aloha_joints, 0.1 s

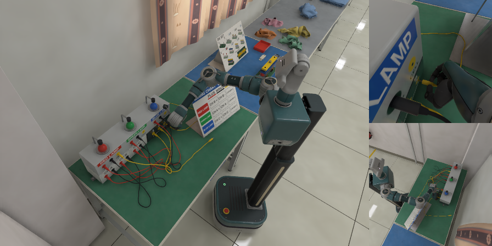R joints 80 28 -113 78 -114 83 19, 598 -200 31, 51 -4 -86, -58 -75 -31, 1, tips 18 35 107, 19 56 108, 6 46 62, -10 43 56, -22 42 51. Torso joints 743. Base. Camera 498 803 1249, 0 -65 -76, -100 -5 5
[1.398, 0.497, -1.978, 1.368, -1.988, 1.453, 0.333, 0.01, 0.018, 0.035, 0.107, 0.019, 0.056, 0.108, 0.006, 0.046, 0.062, -0.010, 0.043, 0.056, -0.022, 0.042, 0.051, 0.743, 0.000, 0.000, 0.000]

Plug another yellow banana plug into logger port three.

[1.398, 0.495, -1.977, 1.357, -1.987, 1.450, 0.325, 0.00, 0.020, 0.039, 0.105, 0.020, 0.051, 0.105, 0.006, 0.046, 0.062, -0.010, 0.043, 0.055, -0.022, 0.042, 0.051, 0.743, 0.000, 0.000, 0.000]
